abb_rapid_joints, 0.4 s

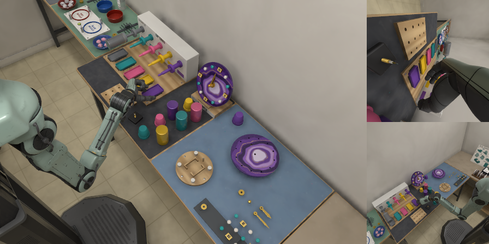R joints -20 1 123 14 -66 -85, 594 212 109, 81 -13 -57, 9 99 -9, 59, tips 19 17 149, 30 95 150, 9 95 149, -13 48 80. Torso joints 604. Base. Camera 131 -614 1210, 36 44 -82, 78 -63 1
MoveAbsJ [-20.2,0.8,122.6,14.0,-65.8,-85.2], vmax, fine, tool0;
g_MoveTo 59.3;
Set_thumb [19.3,16.6,148.9];
Set_index [30.4,95.1,149.6];
Set_middle [8.6,94.9,149.4];
Set_ring [-13.4,48.4,79.6];
Set_torso [604.0];
Set_base [0.0,0.0,0.0];

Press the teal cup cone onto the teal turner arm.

MoveAbsJ [-13.1,-0.4,131.5,16.9,-84.5,-63.3], vmax, fine, tool0;
g_MoveTo 59.2;
Set_thumb [19.2,16.8,148.9];
Set_index [30.4,94.9,149.6];
Set_middle [8.6,94.8,149.4];
Set_ring [-13.4,48.4,79.7];
